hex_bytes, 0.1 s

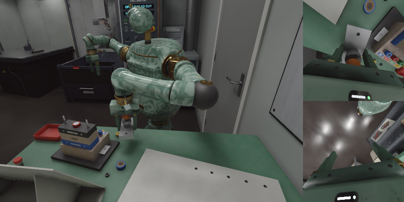R -409 311 1126, 0 100 0, 61 0 -79, 110. L -112 397 562, 0 100 0, -100 0 -6, 55. Base. Camera 497, -1 44 90, 100 2 0

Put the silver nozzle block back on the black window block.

8008008008008008000008008E36F5800802642967800800800
